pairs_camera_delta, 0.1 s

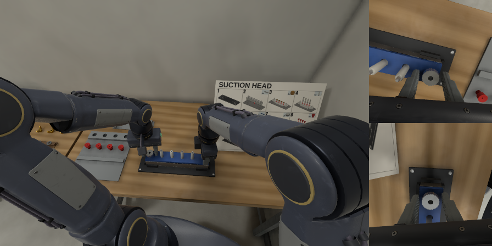R 78 130 650, 0 67 74, 7 74 -67, 40. L -137 116 659, 1 67 74, -100 7 -5, 40. Base. Camera 632, 0 -67 -74

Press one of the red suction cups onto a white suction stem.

R: position x=-1 y=+0 z=-1 rotation rx=+0.4 ry=-4.3 rz=-4.8 | L: position x=-1 y=+0 z=+0 rotation rx=-0.1 ry=-7.4 rz=-8.2
